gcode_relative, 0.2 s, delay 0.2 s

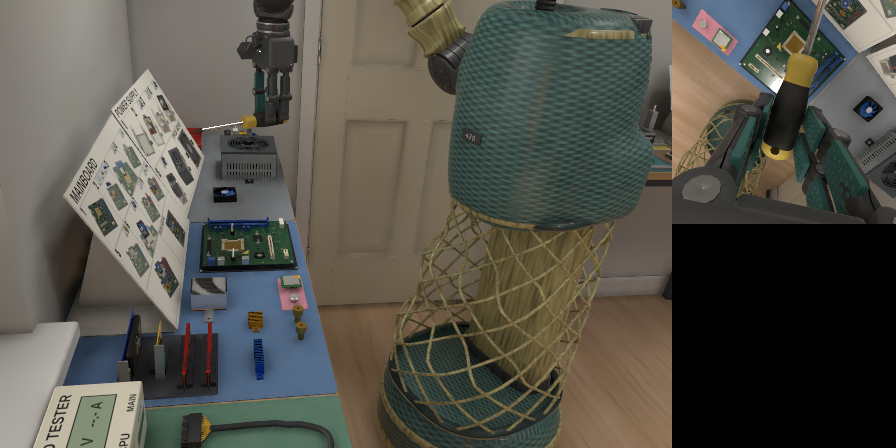R 647 -131 314, -1 0 -100, 7 -100 0, 32. Base. Camera 1133 904 638, -48 -75 -45, -86 51 7

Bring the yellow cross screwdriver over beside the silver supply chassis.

G91 G1 X-0.2 Y-1.1 Z-0.4 A0.0 B0.0 C0.0 S0.0
M100 (base) -21.6 0.8 -3.8
